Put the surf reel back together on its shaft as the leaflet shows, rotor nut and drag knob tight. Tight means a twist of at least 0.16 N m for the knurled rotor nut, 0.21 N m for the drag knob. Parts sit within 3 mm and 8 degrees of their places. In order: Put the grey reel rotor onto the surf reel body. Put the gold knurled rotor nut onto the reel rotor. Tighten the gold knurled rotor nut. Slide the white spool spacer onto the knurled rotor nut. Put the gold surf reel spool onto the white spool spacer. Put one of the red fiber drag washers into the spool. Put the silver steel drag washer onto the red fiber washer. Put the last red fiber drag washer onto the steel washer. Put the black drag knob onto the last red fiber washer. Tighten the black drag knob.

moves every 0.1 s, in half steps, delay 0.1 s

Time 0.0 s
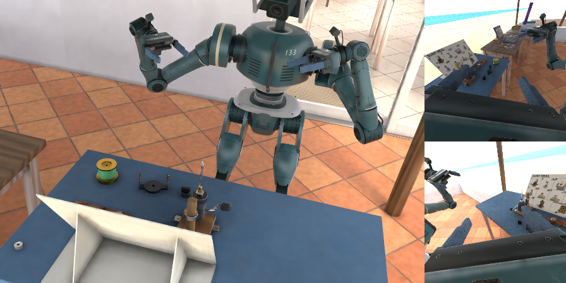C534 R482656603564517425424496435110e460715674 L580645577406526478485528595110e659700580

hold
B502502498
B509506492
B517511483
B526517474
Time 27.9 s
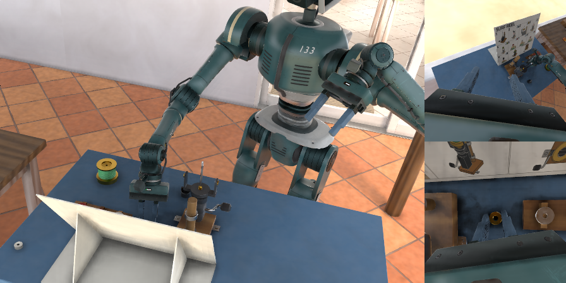C534 R473741486498591459400500504026e494684581 L579637473443570458441500581068e668645482

hold
R500472500
R500444500500498500500
R504432500500490500500
R511436500501478498500
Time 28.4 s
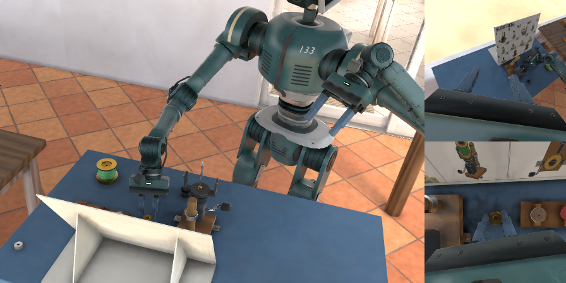C534 R474733486499591459400500503026e492683582 L578637473443570458442500581068e668645482

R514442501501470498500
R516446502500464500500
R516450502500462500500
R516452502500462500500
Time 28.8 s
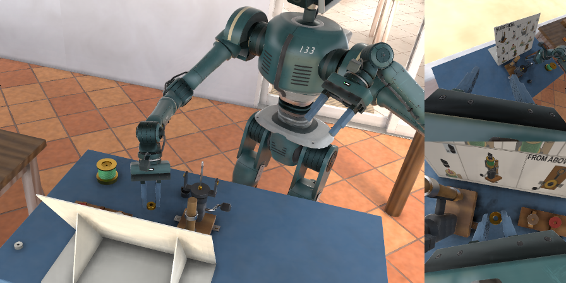C534 R477721486508591460402500479026e488679582 L578637473443570458441500581068e668645482

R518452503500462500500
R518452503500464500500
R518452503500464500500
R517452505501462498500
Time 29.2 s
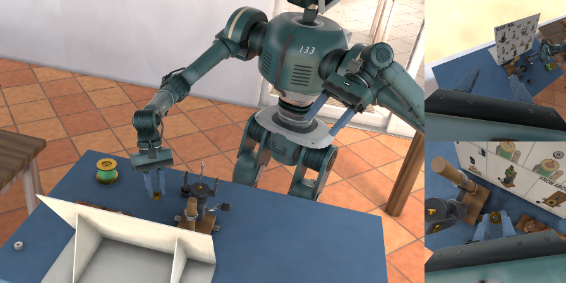C534 R481710487519591464412500453015e486674580 L579637473443570458441500581068e668645482

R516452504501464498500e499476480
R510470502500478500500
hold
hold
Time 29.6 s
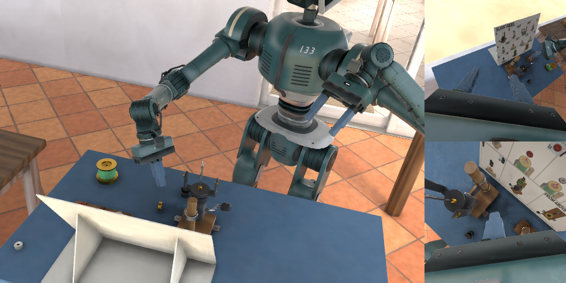C534 R484702488526591469423500436000e485669577 L579637473443570458441500581068e668645482

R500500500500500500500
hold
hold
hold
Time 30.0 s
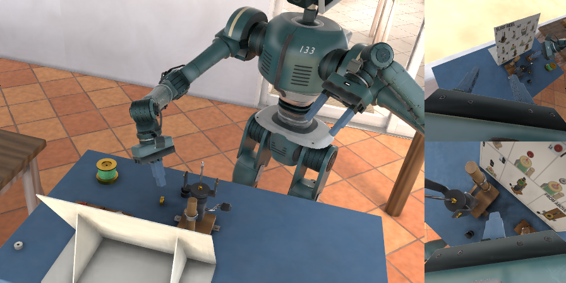C534 R484702488526591469423500436000e485669577 L579637473443570458441500581068e668645482

hold
R490518515499496497500
R481538533497492497500
R470558550494488493500
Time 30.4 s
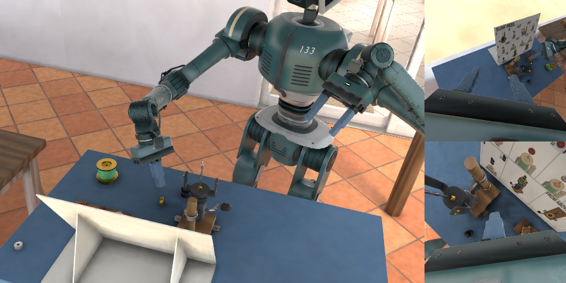C534 R482705490527591469425500434000e485670578 L579637473443570458441500581068e668645482

R464566559492484493500
R463572563492484493500
R462572565494484493500
R462572565494482493500
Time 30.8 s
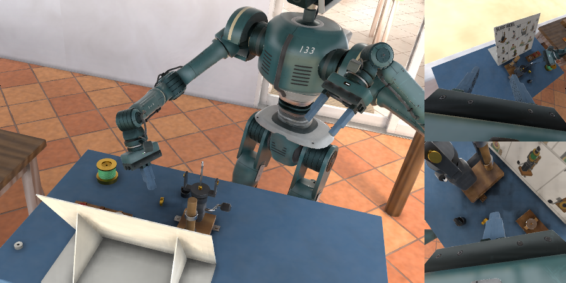C534 R475719502536588468432500426000e482676589 L578637473443570458442500581068e668645482

R463570561492484493500
R472558549494488493500
R479540537498490495500
R488520519499494497500
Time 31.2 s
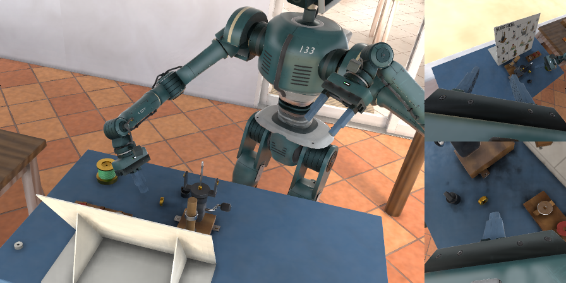C534 R468733514544584468441500419000e481680597 L578637473443570458441500581068e668645482

hold
hold
hold
R522508494500484500500
R541514488500468500500
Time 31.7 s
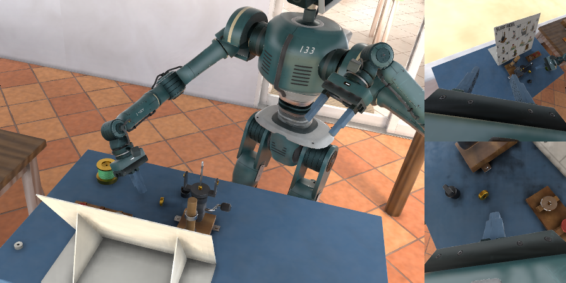C534 R467735516545584469442500418000e481680597 L579637473443570458441500581068e668645482

R550516483500462500500
R544514485499466502500
R533510492500480500500
R520504497
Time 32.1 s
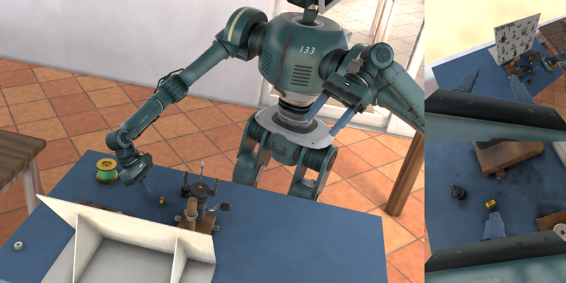C534 R476738513551584480464500407000e484679589 L579637473443570458441500581068e668645482

R513500499
R513500499
R513500499
R512500498
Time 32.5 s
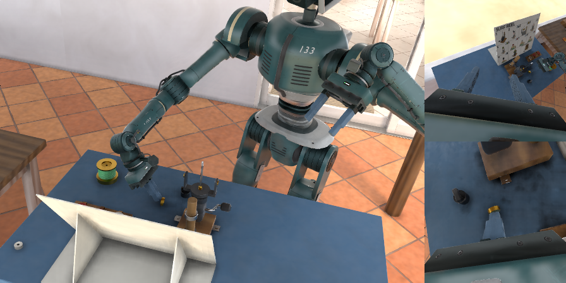C534 R480738512551584482467500406000e485680589 L578637473443570458442500581068e668645482

R507500498
R504500500500498500500
hold
R500500500
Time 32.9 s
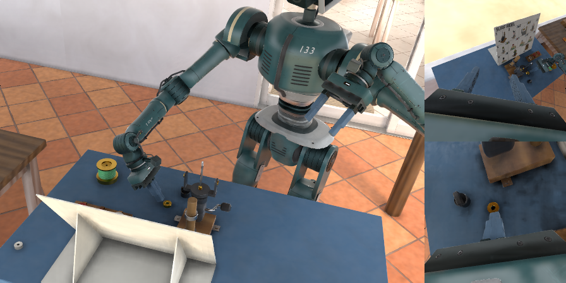C534 R482738512551584482467500406000e485681589 L578637473443570458441500581068e668645482

R500500500501500503540
R503496497502502505540e505508504
R508492497503504508540e505510509
R512492496503506510540e499508513
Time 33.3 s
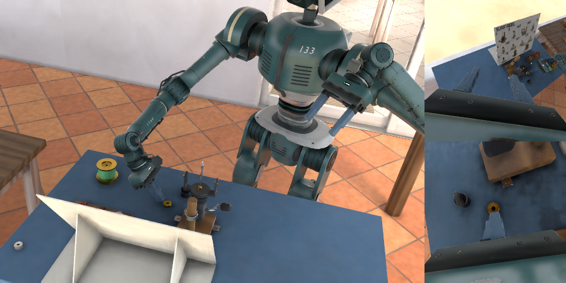C534 R482738512550585483467500406000e486681589 L579637473443570458441500581068e668645482

R512494496505506510540
R514498497505504510540
R517498496503504510540
R516500498503504510533
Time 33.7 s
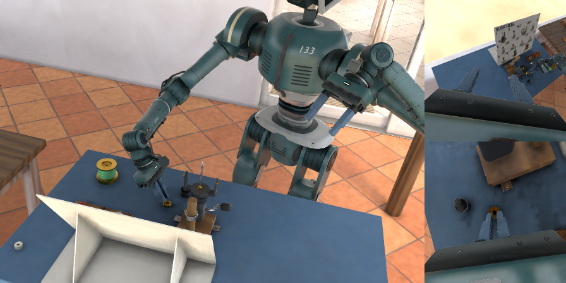C534 R485737511543589483463500407014e486683591 L578637473443570458441500581068e668645482

R514500497503504508500
hold
hold
R500502500
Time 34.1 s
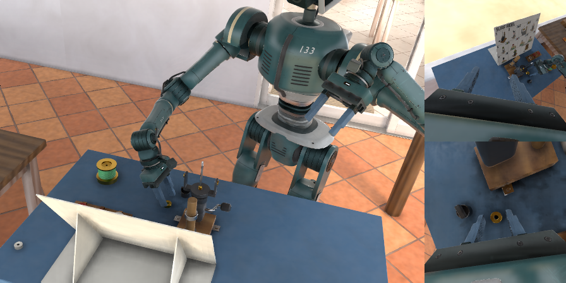C534 R487737510537591484461500408047e486683592 L579637473443570458441500581068e668645482

hold
hold
R500510500
R500518500
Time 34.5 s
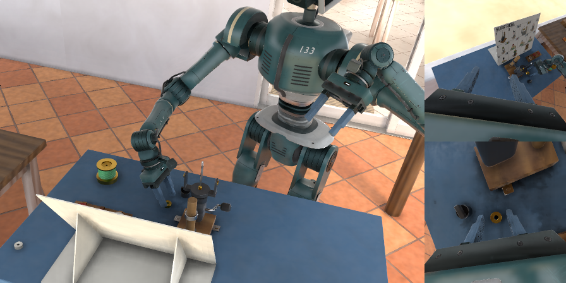C534 R487737510537591484461500408047e486683592 L579637473443570458441500581068e668645482

R500516500
hold
hold
hold
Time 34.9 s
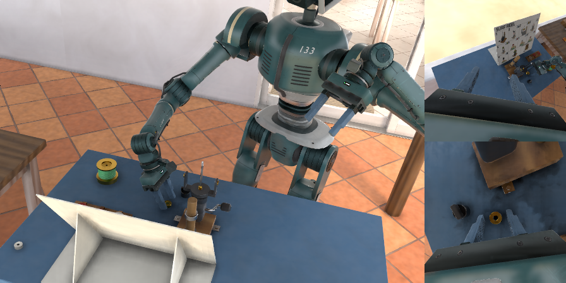C534 R487740510537591484461500408047e487684592 L579637473443570458441500581068e668645482

R500502500
R500506500
R502510501
R502510501
R500510500
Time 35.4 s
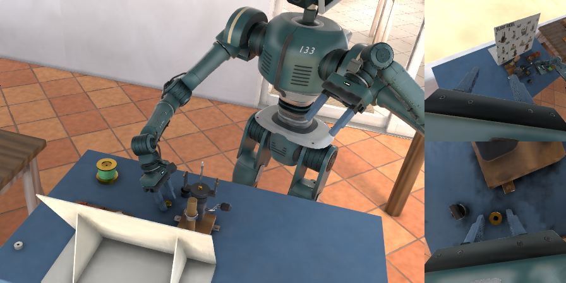C534 R488741510537591484461500408047e487684592 L579637473443570458441500581068e668645482

R498510499
R500500500
hold
hold
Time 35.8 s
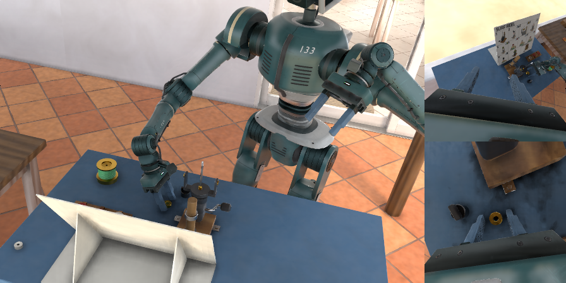C534 R488741510537591484461500408047e487684592 L579637473443570458441500581068e668645482

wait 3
R500498500
hold
R498498499
hold
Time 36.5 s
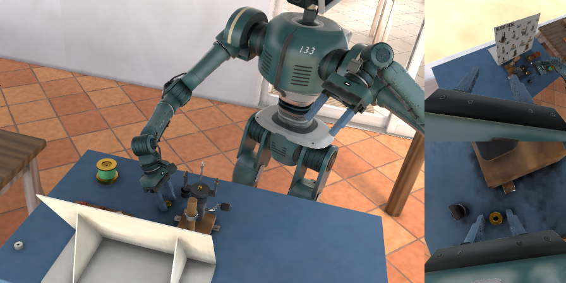C534 R488741510537591484461500408047e487684592 L579637473443570458441500581068e668645482

hold
hold
R500500500500500500460
R500500500500500500460
R500500500500500500460
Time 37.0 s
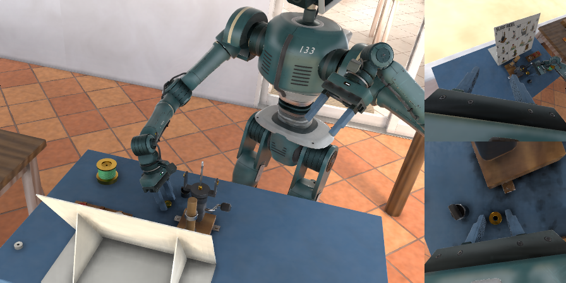C534 R487741510537591484461500408040e487684592 L579637473443570458441500581068e668645482

R500500500500500500465
hold
hold
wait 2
R500474500
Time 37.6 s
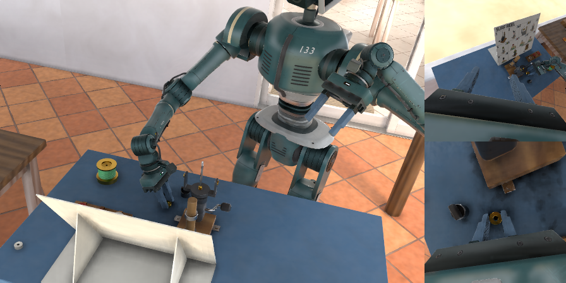C534 R487741510537591484461500408026e487684592 L579637473443570458441500581068e668645482

R503446499
R505420493500494500500
R508408490500488500500
R512402485500482500500
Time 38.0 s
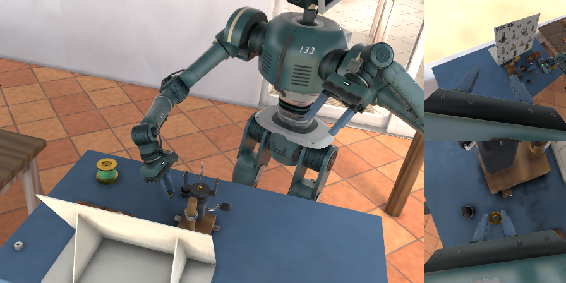C534 R488728509538591485463500407026e485682592 L578637473443570458441500581068e668645482

R517404483503480499500
R519402479501478498500
R516402481500478500500e500458455
R516404481500478500500e498448456
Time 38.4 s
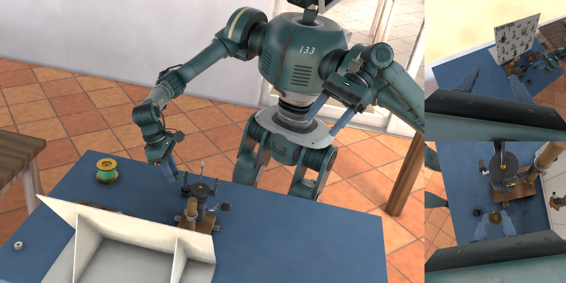C534 R492707506539591491478500403026e482673585 L579637473443570458441500581068e668645482

R518406481500478500500e487428461
R522406476500476500500e489414457
R527410470501476498500e499406454
R536420456501478498500e520412443
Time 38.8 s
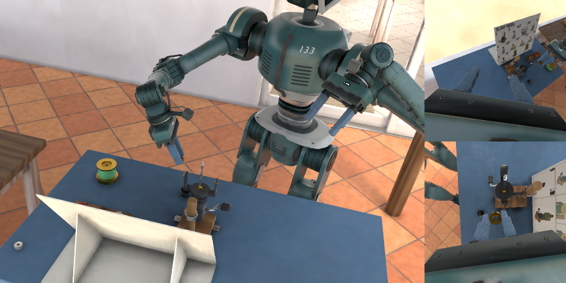C534 R496687501540592498495500400026e480658576 L578637473443570458441501581068e668645482

R541436450500480500500
R536472463500486500500
R527506481498492499500
R513514494
